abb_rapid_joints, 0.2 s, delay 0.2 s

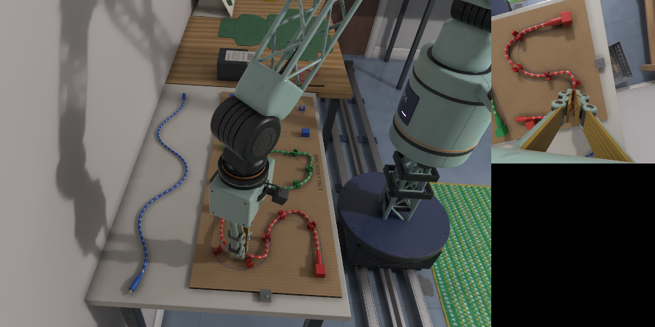R joints -44 56 83 0 41 -114, 682 632 42, 0 0 -100, 37 93 0, 6. Torso joints 162. Camera 677 1101 757, 0 -72 -70, -100 -4 4
MoveAbsJ [-44.1,56.3,82.6,-0.1,41.1,-114.1], vmax, fine, tool0;
g_MoveTo 6.1;
Set_torso [161.7];

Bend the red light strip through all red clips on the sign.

MoveAbsJ [-44.9,57.4,79.8,0.1,42.7,-144.1], vmax, fine, tool0;
g_MoveTo 0.0;
